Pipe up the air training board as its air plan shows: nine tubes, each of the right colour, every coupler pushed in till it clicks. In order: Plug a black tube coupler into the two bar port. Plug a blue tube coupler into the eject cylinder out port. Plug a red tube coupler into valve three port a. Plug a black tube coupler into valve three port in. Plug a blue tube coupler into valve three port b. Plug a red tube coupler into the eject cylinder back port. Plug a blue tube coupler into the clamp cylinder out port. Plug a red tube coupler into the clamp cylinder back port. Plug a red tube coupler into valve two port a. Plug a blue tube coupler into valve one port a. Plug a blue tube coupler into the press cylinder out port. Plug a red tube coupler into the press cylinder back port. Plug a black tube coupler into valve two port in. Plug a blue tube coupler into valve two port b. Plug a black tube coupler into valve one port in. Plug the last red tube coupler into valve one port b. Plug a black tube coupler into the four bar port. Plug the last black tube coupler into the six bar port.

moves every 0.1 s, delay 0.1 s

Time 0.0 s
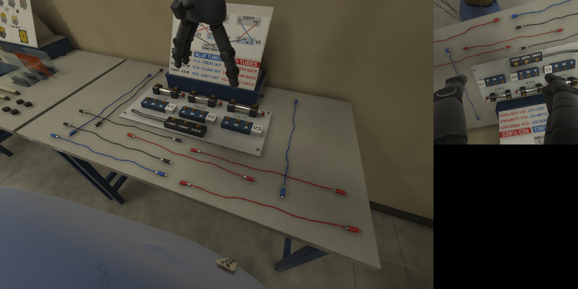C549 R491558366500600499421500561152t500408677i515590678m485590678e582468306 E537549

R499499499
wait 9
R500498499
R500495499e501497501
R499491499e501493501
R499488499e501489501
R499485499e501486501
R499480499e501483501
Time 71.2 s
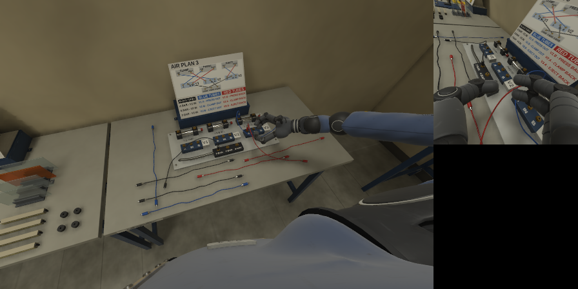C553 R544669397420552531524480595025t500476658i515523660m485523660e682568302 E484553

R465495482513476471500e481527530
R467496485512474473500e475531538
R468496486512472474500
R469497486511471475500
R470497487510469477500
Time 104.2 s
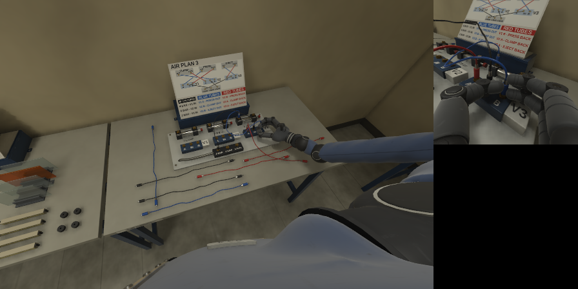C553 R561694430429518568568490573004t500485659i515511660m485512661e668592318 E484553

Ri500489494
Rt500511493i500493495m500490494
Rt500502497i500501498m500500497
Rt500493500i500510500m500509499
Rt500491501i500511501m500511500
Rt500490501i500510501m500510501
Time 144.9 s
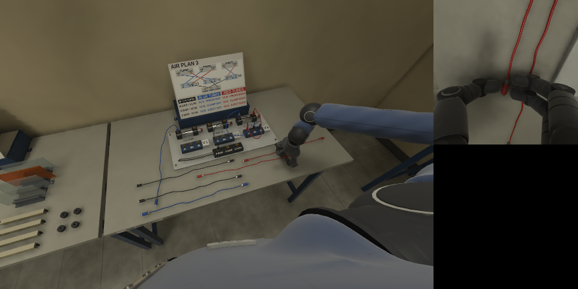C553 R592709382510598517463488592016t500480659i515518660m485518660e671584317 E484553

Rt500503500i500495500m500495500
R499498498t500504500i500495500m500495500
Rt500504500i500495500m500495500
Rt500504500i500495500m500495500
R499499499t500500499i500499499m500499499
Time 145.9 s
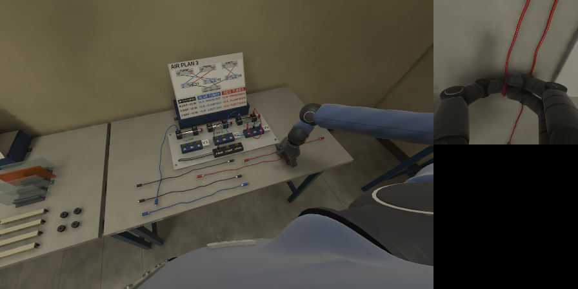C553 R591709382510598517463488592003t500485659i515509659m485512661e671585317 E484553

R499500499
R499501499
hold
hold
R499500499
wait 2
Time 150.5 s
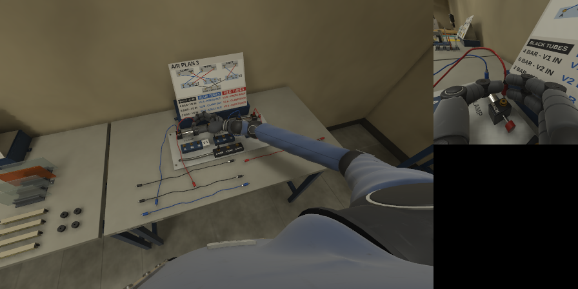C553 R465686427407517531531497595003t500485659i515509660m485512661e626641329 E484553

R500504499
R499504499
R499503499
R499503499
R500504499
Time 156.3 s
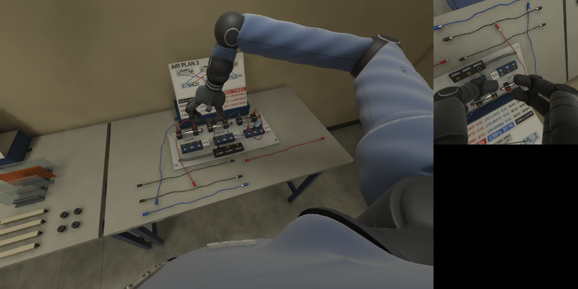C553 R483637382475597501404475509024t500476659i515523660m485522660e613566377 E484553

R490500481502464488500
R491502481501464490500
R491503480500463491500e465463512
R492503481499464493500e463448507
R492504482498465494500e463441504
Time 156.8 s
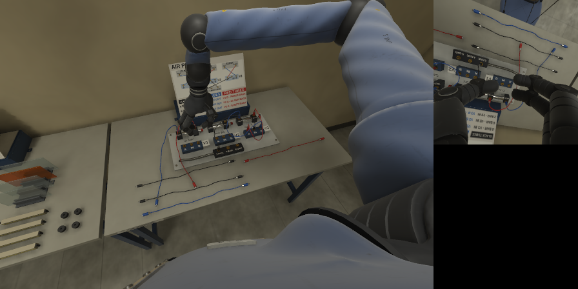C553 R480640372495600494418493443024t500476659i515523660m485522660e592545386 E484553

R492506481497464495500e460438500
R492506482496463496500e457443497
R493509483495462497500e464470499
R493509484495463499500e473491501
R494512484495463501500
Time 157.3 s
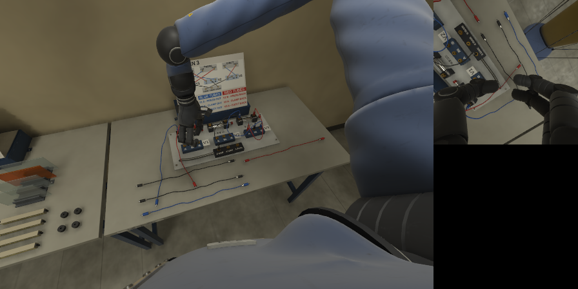C553 R477644363509599489474492404024t500476659i515523660m485522660e570516387 E484553

R495513484495463502500
R495514485496463503500
R494515485496462504500e485505502
R494516485496463504500e487505502
R495517486496463504500e488508502
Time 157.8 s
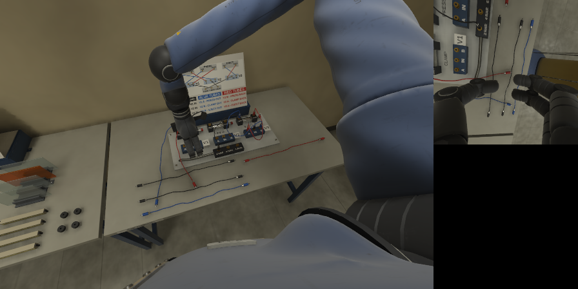C553 R474652356512599488543484411024t500476659i515523660m485522660e559518388 E484553

R495519487496463504500e490510503
R496519489496463504500e492519504
R496521488495463505500e494521504
R496524489495463505500
R496525489496463505500
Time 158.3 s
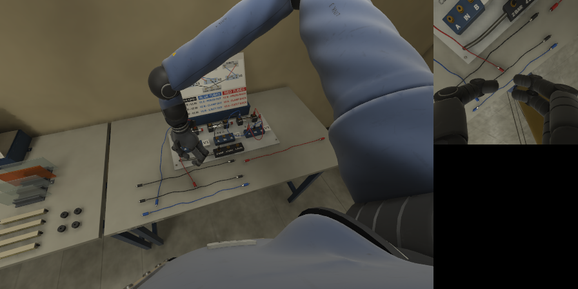C553 R472664350512599488592484463024t500476659i515523660m485522660e552525389 E484553

R496527489496463504500
R495531488496463504500e483516502
R496536489496465505500e484521501
R496541490497470504500e485526502
R497543491498476503500e484532501
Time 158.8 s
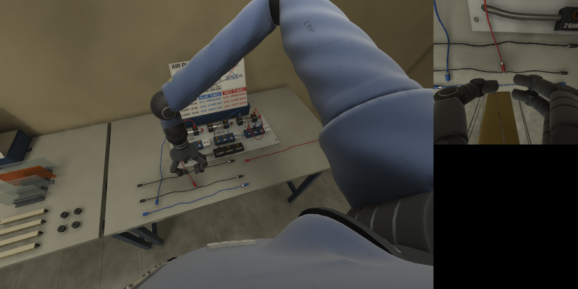C553 R470682344512598488595492531024t500476659i515523660m485522660e542533390 E484553

R497538493499486502500e489529501
R498533494
R499525496500499501500e503529501
R500518497e511534501
R500510499e512523501
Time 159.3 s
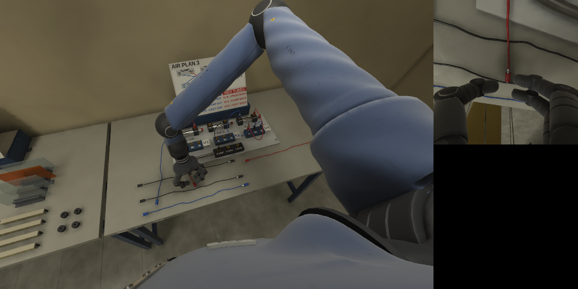C553 R470701341513598488588495548024t500476659i515523660m485522660e536550391 E484553

Re504509500
hold
hold
hold
R500501500
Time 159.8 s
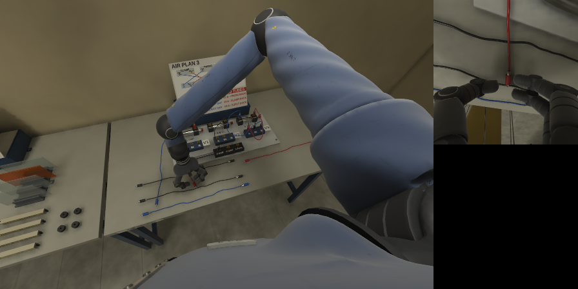C553 R469703341512599488588495548024t500476659i515523660m485522660e538555391 E484553

R500503500
R500503501
R501503501501500500500
R501503502
R501503502
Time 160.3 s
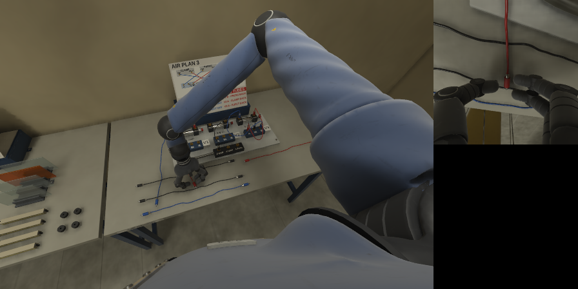C553 R470705342512599489588495548024t500476659i515523660m485522660e539556391 E484553

R501503501
R500503501501499500500
R500503500
R500504499500500500500
R500504499
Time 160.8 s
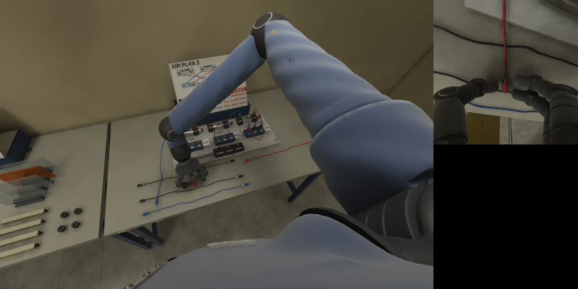C553 R470707343512599489587495549024t500476659i515523660m485522660e539557391 E484553

R499504499
R499504499
R499504498
R499504498
R499498499
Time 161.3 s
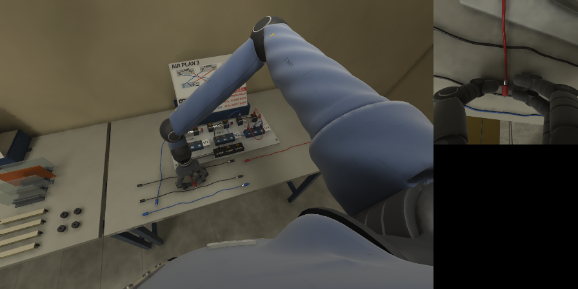C553 R470709344512599489587495548024t500476658i515523659m485522660e539559391 E484553

R500498499
hold
hold
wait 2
Rt500505500i500495500m500495500
hold
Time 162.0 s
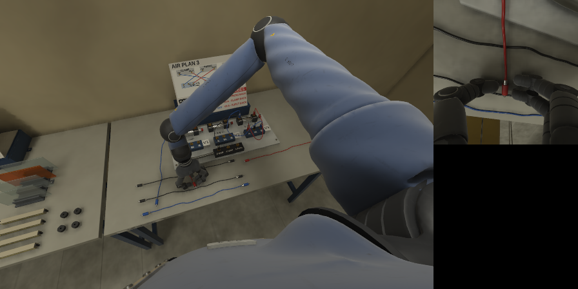C553 R470709344512599489587495548024t500476659i515522660m485522660e539559391 E484553

hold
Rt500503500i500496500m500495500
Rt500503500i500496500
Rt500503500i500496500m500495500
Rt500504500i500496500m500495500
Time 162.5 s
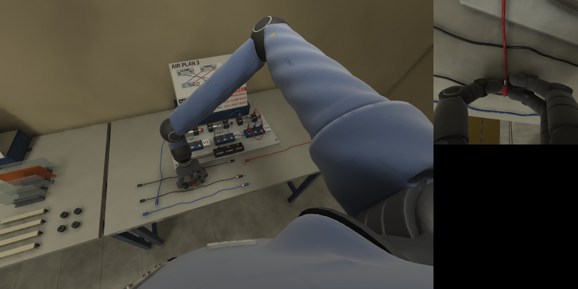C553 R470709343512599489587495548010t500483659i515515659m485515660e539559391 E484553

Rt500504500i500496501m500495500
Rt500499500i500496501m500501500
R499500499i500495501
R499501499t500504498i500498499m500496499
Rm500496499
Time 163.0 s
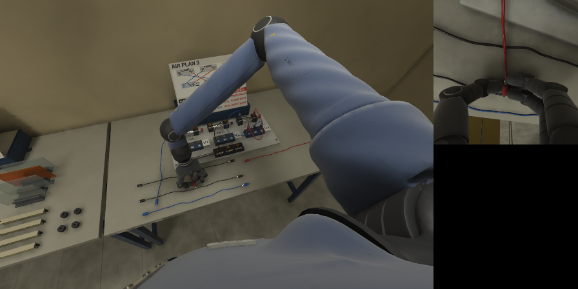C553 R470709344512599489587495548006t500483659i515510660m485513660e539559391 E484553

R499501498
hold
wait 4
R500501499
hold
hold
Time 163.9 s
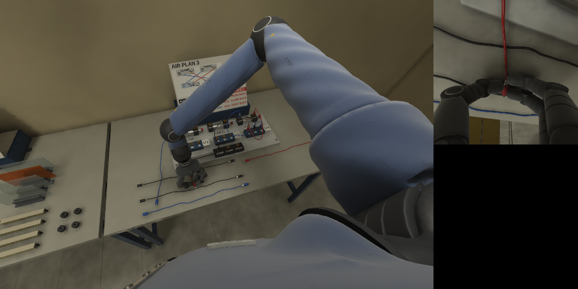C553 R470709344512599489587495548004t500485659i515511659m485512660e539560391 E484553

hold
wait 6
R500489499
R500477500500501500500
R501464502501505501500
R502456504502512502500t500504498i500497499m500495498
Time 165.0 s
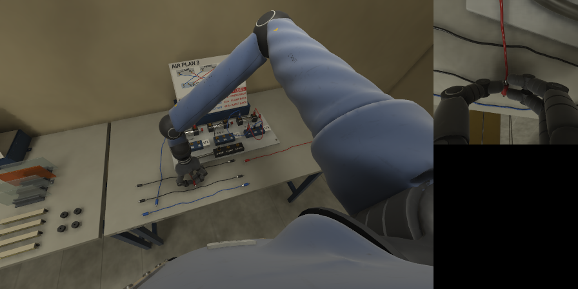C553 R471703344511599489588495547004t500485659i515512660m485512661e540556391 E484553

R504456505502522504500
R505459507502532506500t500505497i500496498
R505465508502536507500t500506497m500494497e551487498
R504471508501537507500e549491496
R503475508499537507500e552496495
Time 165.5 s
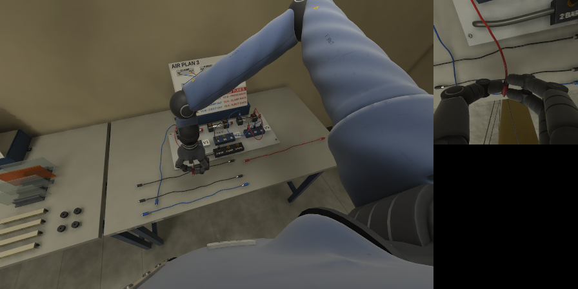C553 R472681348496600492600504497004t500485659i515511660m485512661e561544391 E484553

R504476509498537508500t500507496i500495497m500493496
R504479509497536508500
R506483508495536508500t500508495i500494497m500492496
R505482509493535509500
R506484509492535510500t500509495i500494497m500491496e553508484
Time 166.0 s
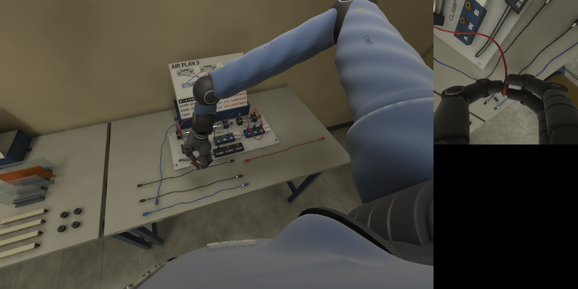C553 R475670354477597495573514433004t500485659i515510660m485512661e588545387 E484553

R506485510491535510500e552508483
R505486510490534510500t500510494i500493497m500490495e550511481
R506488511489534510500
R506489512487534510500t500512493i500492496m500489494
R506490512486532511500
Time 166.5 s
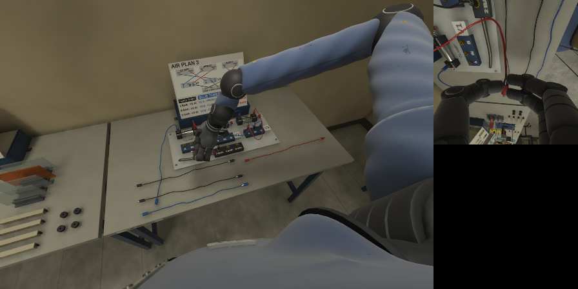C553 R477662361458591499513505401003t500485659i515510660m485512661e613549378 E484553

R506491513485531511500e543515474
R507491513483531511500t500513492i500491495m500488493e543514473
R507492513482531512500e539513472
R507495513481530512500
R507494514480529512500t500515491i500490495m500487493
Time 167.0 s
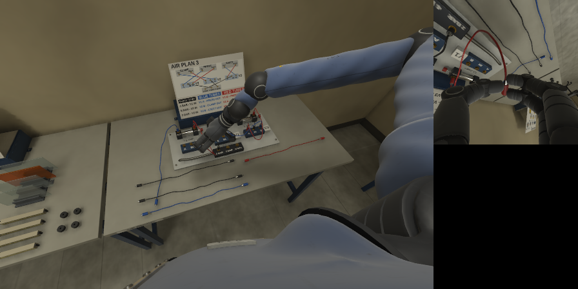C553 R480658368441581502457471414003t500485659i515509660m485512661e634557366 E484553

R507496514479528512500
R507497514479527513500
R507498515478526513500i500490494m500486492e526512475
R507498515476525514500e522510477
R507499515475524514500
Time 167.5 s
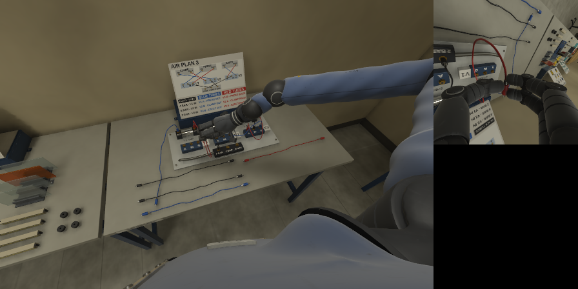C553 R484656377426568506435432465003t500486659i515509660m485512661e648564353 E484553

R507501515475523514500
R507501516473522514500
R508502516473521514500
R508503517472520514500
R508505516471519515500
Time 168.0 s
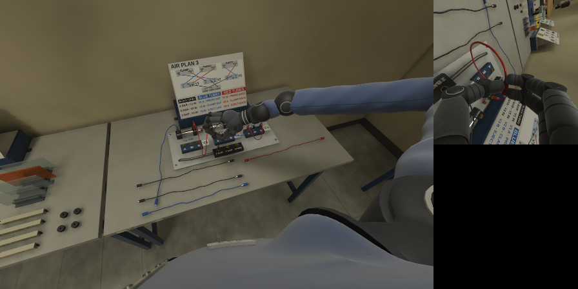C553 R488657387415551509454417531003t500486659i515509660m485512661e656570344 E484553

R507506517471517515500e504514491
R508508517470516515500e502512494
R508511518469514515500
R508514518470513515500
R508518519470512516500
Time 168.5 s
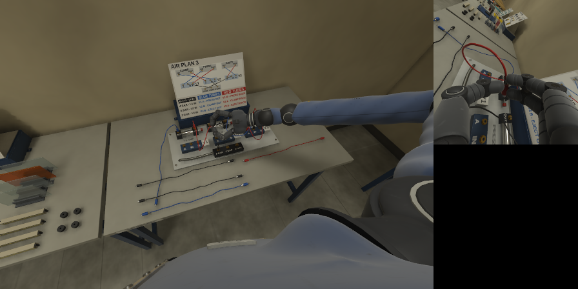C553 R492662398406533512491444582003t500486659i515509660m485512661e658578339 E484553

R508522519470510515500
R508528518473508513500
R506532516478507511500
R504533511486504507500e486527503
R502530506494502504500e487521504
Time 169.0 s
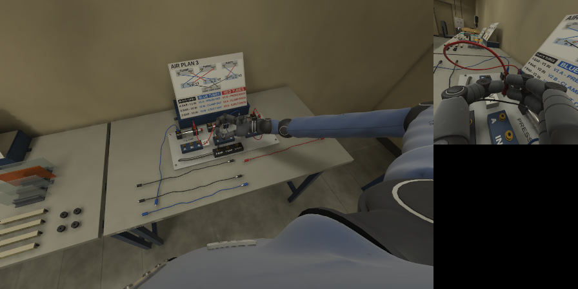C553 R497677408402517514513492599003t500486659i515509660m485512661e653593339 E484553

R501524502
R500517500
R499508499
hold
hold
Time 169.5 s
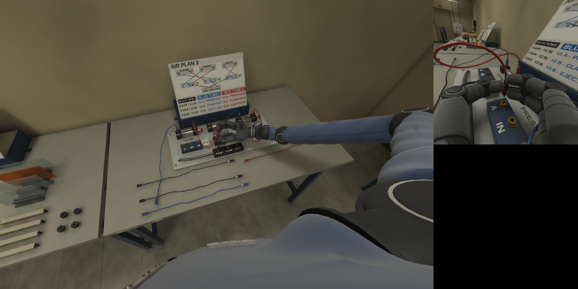C553 R497687409402515515514495599003t500486659i515509660m485512661e649600340 E484553

hold
hold
hold
hold
R499500499
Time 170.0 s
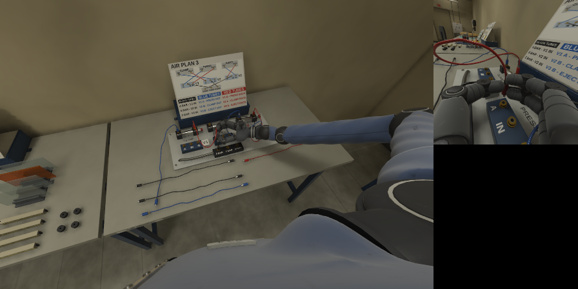C553 R497687409402515515514495599003t500486659i515509660m485512661e649600340 E484553

R499502499
R499503499500500499500
R499503499
R499504499
R499504499499500500500
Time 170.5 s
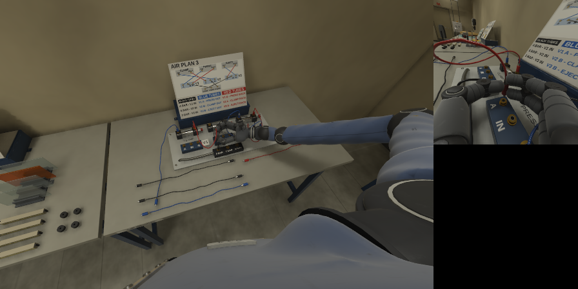C553 R497689409402516515514494599003t500486659i515509660m485512661e648601340 E484553

R500504499
R500504498
R499504498
R499504499
R499504499
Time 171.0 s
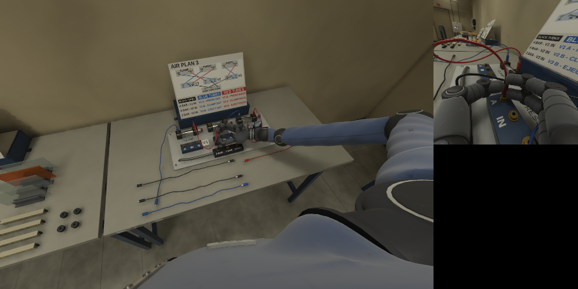C553 R497692409402516515514495599003t500486659i515509660m485512661e647603340 E484553

R499505499
R499506499
R499507499
R499508499
R499508499
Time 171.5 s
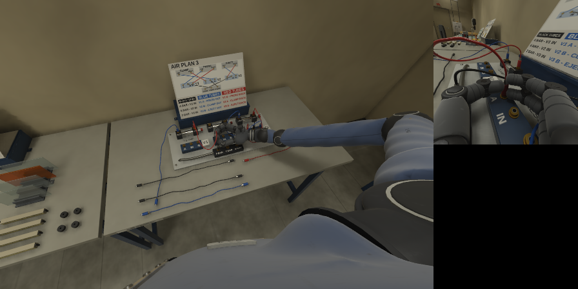C553 R497694410402516515514495599003t500486659i515509660m485512661e646604341 E484553

R499499499
hold
R499499499
hold
hold
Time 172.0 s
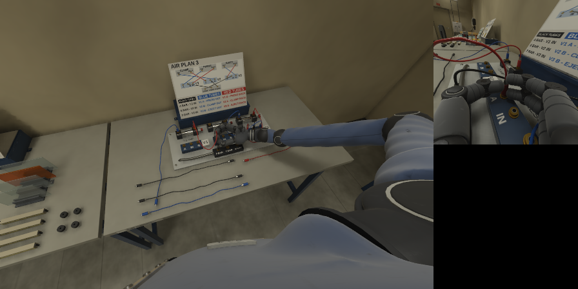C553 R497693410402516515514496599003t500486659i515509660m485512661e647604340 E484553

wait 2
Rt500511492i500494495m500490494
Rt500501497i500503498m500500497
Rt500491501i500511500m500509499
Rt500490500i500513501m500511500
Rt500490500
Rt500496499m500504500
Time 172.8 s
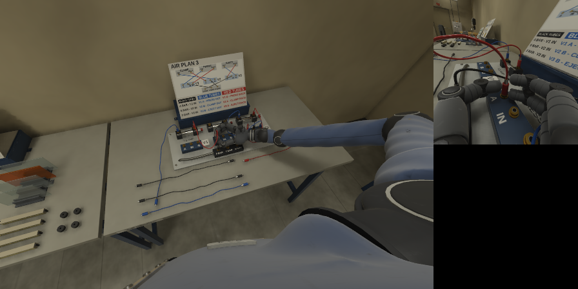C553 R497694410402516515514495599017t500479659i515518660m485519660e647604340 E484553

Ri500501500
Rt500501500
hold
R500498498
R508496497
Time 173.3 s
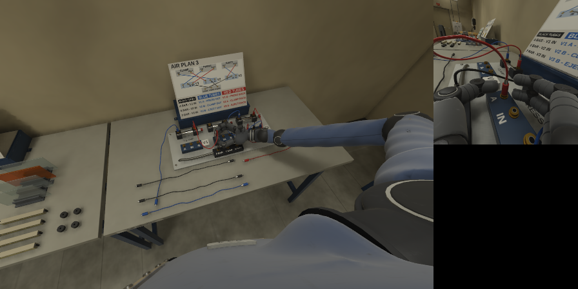C553 R497694410402516515514495599024t500476658i515523660m485522660e647604340 E484553

R520494496
R531486494
R538478492
R547473491e529470480
R552471490e531466477
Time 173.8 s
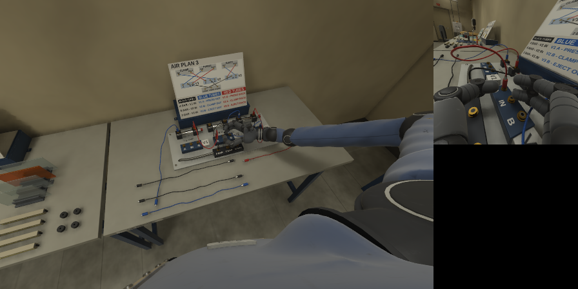C553 R510688407402516515515495599024t500476658i515523660m485522660e655597334 E484553

R538462488502499499500e528467477
R516454485504498498500e523469480
R487462475509497495500e514476489
R463479463516496492500e504487499
R452492458523493488500
